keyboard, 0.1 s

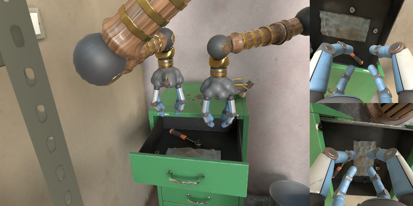R 205 420 801, -1 100 0, -83 -1 -56, 45, tips 0 -32 179, 32 0 179, 0 32 179, -33 0 179. L 24 384 867, 0 100 0, -74 1 -67, 63, tips 0 41 179, 41 0 179, 0 -41 179, -41 0 179. Camera 1297, -4 38 93, 100 10 0

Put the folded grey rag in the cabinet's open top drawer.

R> d6 r18 w4 L> a1 r10 w2
